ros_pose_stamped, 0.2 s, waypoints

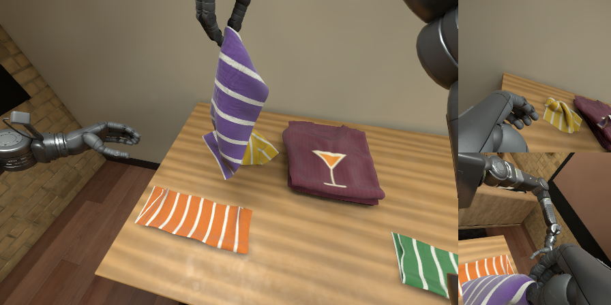R 454 -6 1267, 1 1 -100, -41 91 1, 0, tips 16 42 124, 21 58 124, 4 53 126, -12 51 122, -28 53 109. L 461 264 1001, -9 -88 -46, -100 10 0, 53, tips 15 -13 124, 21 -81 125, 4 -81 125, -12 -81 122, -28 -83 109. Base. Head 0 46. Camera 108 -11 1373, 66 1 -76, 0 -100 -1
right_pose: {position: {x: 0.4543, y: -0.0057, z: 1.2665}, orientation: {x: -0.209, y: 0.978, z: 0.004, w: 0.003}}
right_gripper: {position: 0.0000}
right_thumb: {thumb_x: 0.0158, thumb_y: 0.0425, thumb_z: 0.1237}
right_index: {index_x: 0.0213, index_y: 0.0584, index_z: 0.1240}
right_middle: {middle_x: 0.0041, middle_y: 0.0534, middle_z: 0.1265}
right_ring: {ring_x: -0.0125, ring_y: 0.0510, ring_z: 0.1219}
right_little: {little_x: -0.0279, little_y: 0.0531, little_z: 0.1090}
left_pose: {position: {x: 0.4606, y: 0.2640, z: 1.0010}, orientation: {x: 0.574, y: -0.633, z: 0.349, w: 0.384}}
left_gripper: {position: 0.0532}
left_thumb: {thumb_x: 0.0149, thumb_y: -0.0125, thumb_z: 0.1242}
left_index: {index_x: 0.0208, index_y: -0.0808, index_z: 0.1252}
left_middle: {middle_x: 0.0039, middle_y: -0.0806, middle_z: 0.1250}
left_ring: {ring_x: -0.0121, ring_y: -0.0814, ring_z: 0.1220}
left_little: {little_x: -0.0278, little_y: -0.0828, little_z: 0.1094}
base: {forward: 0.0000, left: 0.0000, turn_left: 0.000}
head: {pan: 0.000, tilt: 0.799}

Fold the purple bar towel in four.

right_pose: {position: {x: 0.4533, y: -0.0070, z: 1.2672}, orientation: {x: -0.213, y: 0.977, z: 0.003, w: 0.001}}
right_thumb: {thumb_x: 0.0188, thumb_y: 0.0687, thumb_z: 0.1110}
right_index: {index_x: 0.0205, index_y: 0.0478, index_z: 0.1198}
right_middle: {middle_x: 0.0048, middle_y: 0.0421, middle_z: 0.1210}
right_ring: {ring_x: -0.0125, ring_y: 0.0516, ring_z: 0.1217}
right_little: {little_x: -0.0279, little_y: 0.0536, little_z: 0.1090}
left_pose: {position: {x: 0.4600, y: 0.2631, z: 1.0007}, orientation: {x: 0.572, y: -0.634, z: 0.350, w: 0.385}}
left_gripper: {position: 0.0536}
left_thumb: {thumb_x: 0.0149, thumb_y: -0.0123, thumb_z: 0.1242}
left_ring: {ring_x: -0.0125, ring_y: -0.0820, ring_z: 0.1218}
left_little: {little_x: -0.0276, little_y: -0.0824, little_z: 0.1094}
